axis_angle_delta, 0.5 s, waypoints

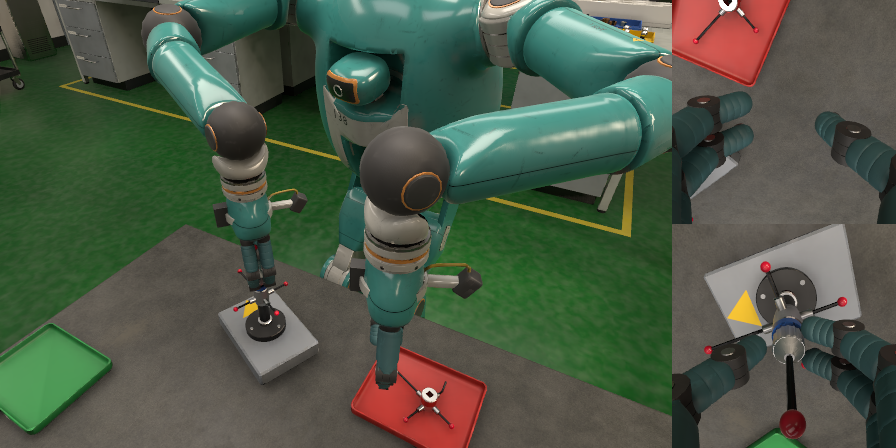R 502 54 154, 0 0 -100, 56 83 0, 22, tips 0 -20 145, 12 19 146, -12 19 147. L 550 311 204, 1 0 -100, 87 49 1, 39, tips 0 29 146, 12 -28 147, -12 -27 146. Base. Camera 831 455 613, -64 -49 -59, -60 80 -1

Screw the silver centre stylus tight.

right position: 0.0 0.0 0.0; rotation: 0.02 0.00 1.00 0.9; gripper: 1.2; thumb: 0.0 0.5 0.0; index: 0.0 -0.4 0.0; middle: 0.0 -0.5 0.0
left position: 0.0 0.0 0.0; gripper: 3.9; thumb: 0.0 0.0 0.0; index: 0.0 0.0 0.0; middle: 0.0 0.0 0.0
base: 0.0 0.0 0.0
